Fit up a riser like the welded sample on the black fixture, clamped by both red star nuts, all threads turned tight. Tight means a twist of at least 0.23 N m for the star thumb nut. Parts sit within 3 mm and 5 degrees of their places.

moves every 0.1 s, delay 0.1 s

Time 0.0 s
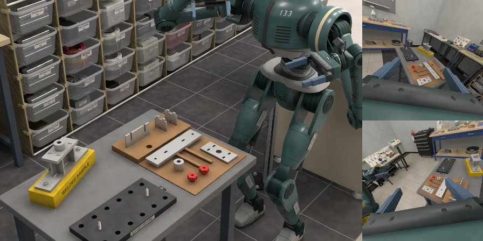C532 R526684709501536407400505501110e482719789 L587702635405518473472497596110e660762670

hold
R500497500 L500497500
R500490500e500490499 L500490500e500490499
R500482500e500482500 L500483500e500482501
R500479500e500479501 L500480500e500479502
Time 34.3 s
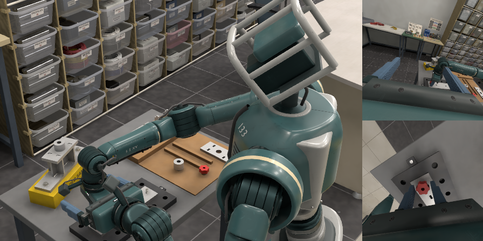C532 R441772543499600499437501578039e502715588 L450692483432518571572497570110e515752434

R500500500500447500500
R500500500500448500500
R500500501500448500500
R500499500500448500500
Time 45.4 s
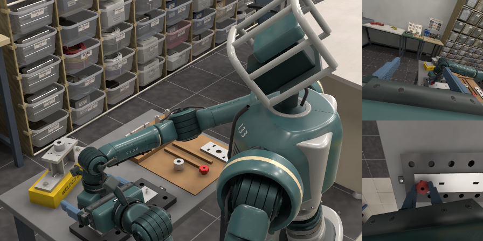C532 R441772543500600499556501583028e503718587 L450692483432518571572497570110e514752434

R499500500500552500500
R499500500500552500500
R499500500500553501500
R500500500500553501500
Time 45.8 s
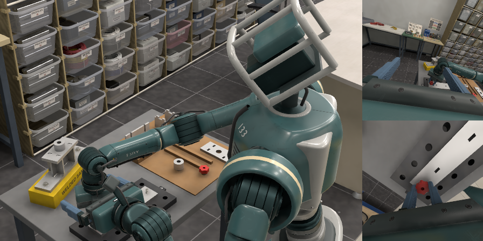C532 R441772543500600499598500517028e504721585 L450692483432518571572497570110e514752434

R500500499500552500500
R500500499500540500500
R500500499500519501500
hold
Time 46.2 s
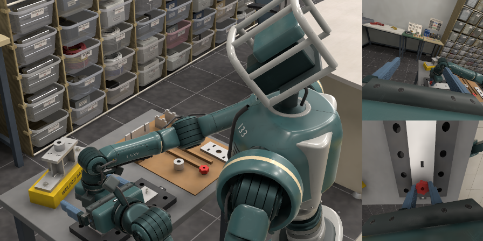C532 R441772543500600499585500447028e505723583 L450692483432518571572497569110e514752434

R500500499500500500500
hold
hold
R500500499500500500510
hold
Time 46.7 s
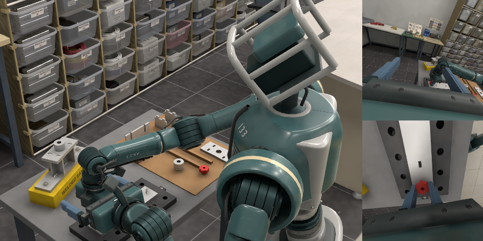C532 R441772543500600499582500443028e505723583 L450692483432518571572497570110e514752434

hold
R500500501
R500500501500487500500
R500500501500466500500
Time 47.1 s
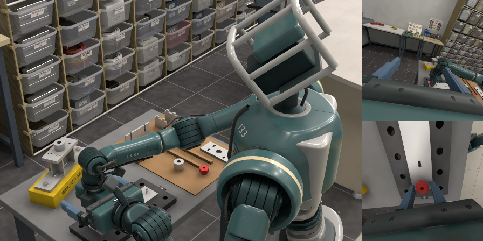C532 R441772543500600499584500445038e505723583 L450692483432518571572497570110e514752434

R500500500500452500500
R500500500500448500500
R500500500500448500500e499497502
R500500500500448500500
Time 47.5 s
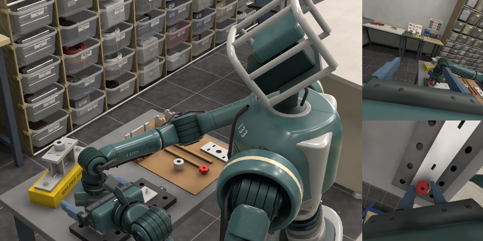C532 R441772543499600499599501514038e504721585 L450692483432518571572497570110e514752434

R500500500500448500500
R500500501500448500500
R500500501500448500500
R500500500500448500500
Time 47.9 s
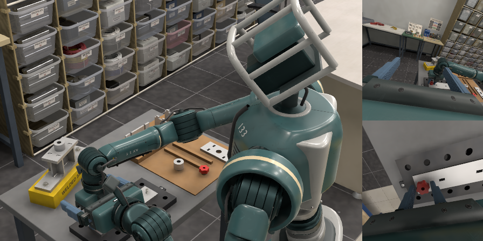C532 R441772543499600499559501581038e503719586 L450692483432518571572497570110e514752434

R500500500500447500500
R500500500500447500500
R500500500500448500500
R500500500500448500500
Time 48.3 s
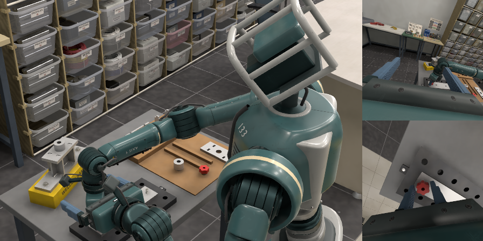C532 R441772543499600499482501598038e502716587 L450692483432518571572497570110e514752434

R500499500500448500500e500499501
R500500500500448500500
R500501500500447500500
R499500501500447500500
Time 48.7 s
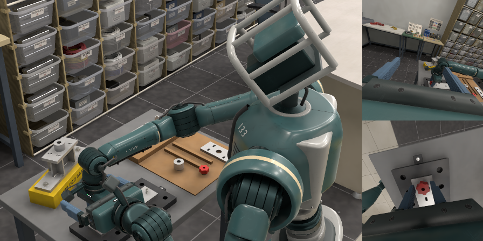C532 R441772543499600499417500556038e502715588 L450692483432518571572497570110e515752434

R500500501500448500500
R500500500500448500500
R500499500500448500500
R500499500500448500500
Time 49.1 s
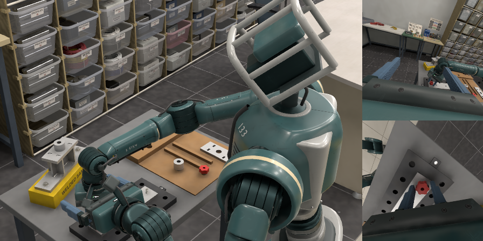C532 R441772543499600499402499479038e501713589 L450692483432518571572497570110e515752434

R500500500500447500500
R500500499500447500500
R500500500500448500500
R500500500500448500500e499500499
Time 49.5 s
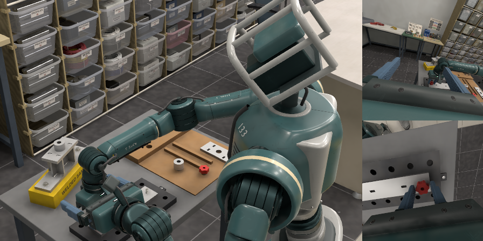C532 R441772543499600499448498415038e501711589 L450692483432518571572497570110e515752434

R500500500501460500500
R500500500501481500500
R500500500500495500500
hold
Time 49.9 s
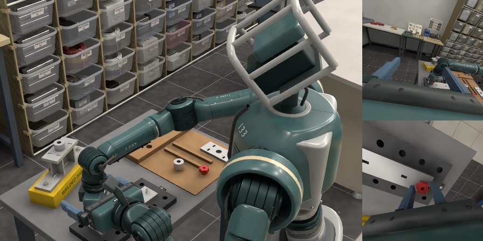C532 R441772543499600499492499400038e500710589 L450692483432518571572497570110e514752434

hold
R500500500500500500461
hold
hold
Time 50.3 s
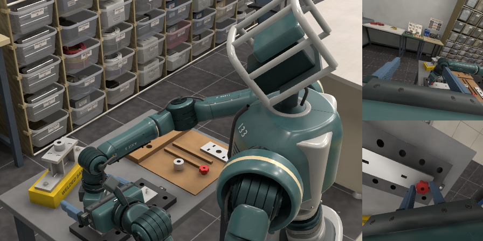C532 R441772543499600499493499400031e500710589 L450692483432518571572497570110e514752434

hold
hold
hold
R500500500500512500500
R500500500500534500500
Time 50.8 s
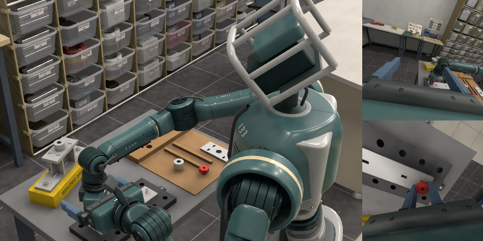C532 R441772543499600499490499400028e500710589 L450692483432518571572497570110e514752434

R500500500500548500500
R500500500500552500500
R500500499500552500500
R500500499500552500500
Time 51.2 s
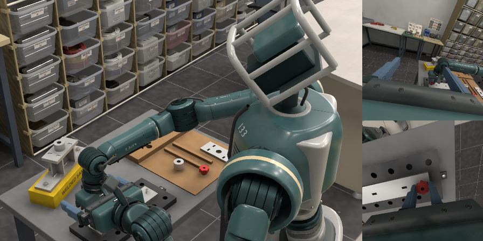C532 R441772543499600499427499431028e501711589 L450692483432518571572497570110e514752434

R500500499499553500500
R500500499499553500500e502507499
R500500499499552500500
R499500499499552500500
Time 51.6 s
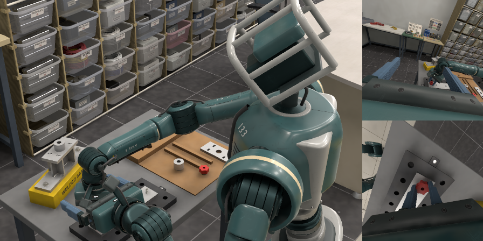C532 R441772543499600499400499505028e501713589 L450692483432518571572497569110e514752434

R499500499499553500500
R499500499499553500500
R499500499499552500500
R499500499500552500500
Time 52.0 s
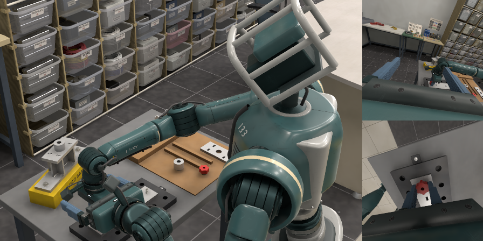C532 R441772543500600499435500576028e502715588 L450692483432518571572497570110e515752434

R499500499500553501500
R499500499499553501500
R499500499500552501500e503508497
R499500499500552500500
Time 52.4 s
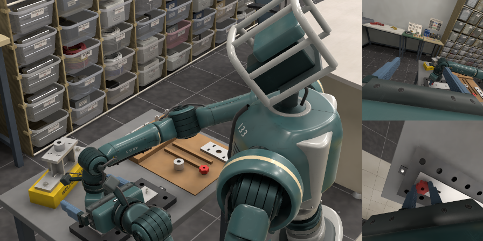C532 R441772543500600499509501600028e502716588 L450692483432518571572497570110e515752434

R499500499500553501500
R499500499500553501500
R499500499500552500500
R499500499500552500500
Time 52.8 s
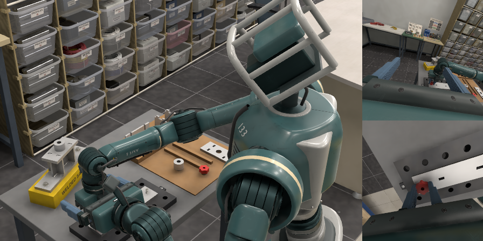C532 R441772543500600499578501562028e503719586 L450692483432518571572497570110e515752434

R499500499500552501500
R500500499500552501500
R500500499500553501500
R500500499499553500500e503509495
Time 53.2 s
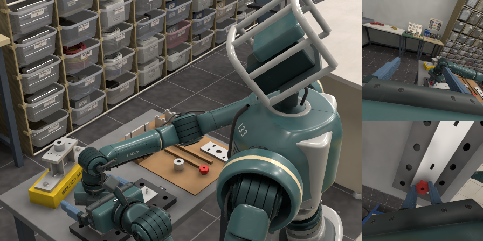C532 R441772543500600499599500487028e504721585 L450692483432518571572497570110e515752434

R500500499499540500500
R500500499500519501500
hold
hold
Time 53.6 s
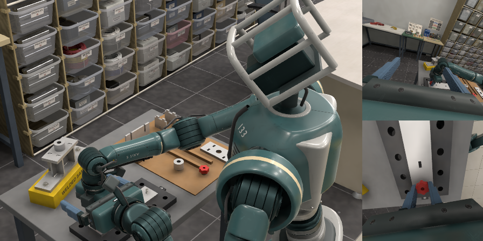C532 R441772543499600499582500443028e505723583 L450692483432518571572497570110e514752434

R500500499500499500511
hold
hold
hold
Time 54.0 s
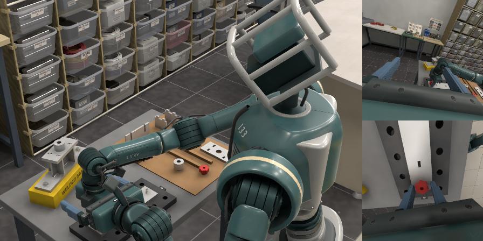C532 R441772543500600499582500443039e505723583 L450692482432518571572497570110e514752434

R500500501500497500500
R500500501500478500500
R500500500500458500500
R500500500500449500500
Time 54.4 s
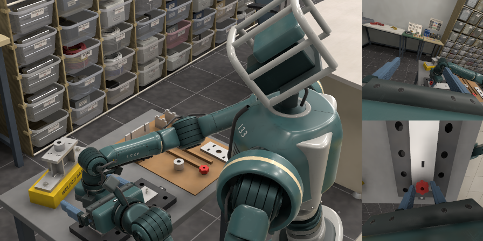C532 R441772543500600499593500464039e505723583 L450692483432518571572497570110e514752434

R500500500500447500500
R500500500500448500500
R500500500500448500500
R500500501500448500500
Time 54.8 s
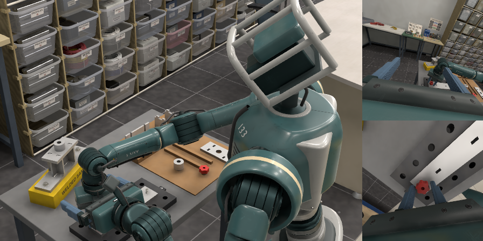C532 R441772543499600499591501542039e503720585 L450692483432518571572497570110e514752434

R499500501500448500500
R500500500500447500500
R500500500500447500500e500498501
R500500500500448500500
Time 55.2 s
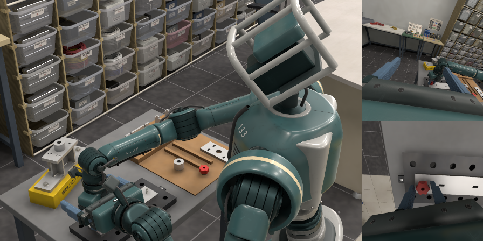C532 R441772543499600499532501595039e502717587 L450692483432518571572497570110e514752434

R500500500500448500500
R499500500500448500500
R500500500500448500500
R500500500500447500500
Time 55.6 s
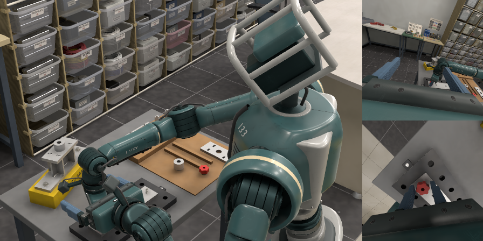C532 R441773543499600499454500589039e502716588 L450692483432518571572497570110e515752434

R500500500500447500500
R500500500500448500500
R500500501500448500500
R500499500500448500500
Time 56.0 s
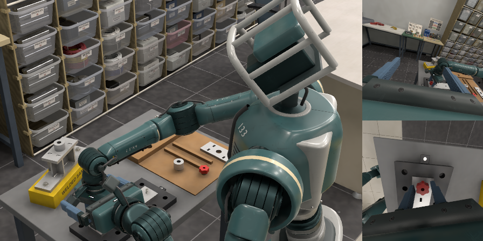C532 R441773543499600499404499528039e501713588 L450692483432518571572497570110e515752434

R500500500500448500500e499499500
R500500500500447500500
R500500500500447500500
R500500500501448500500
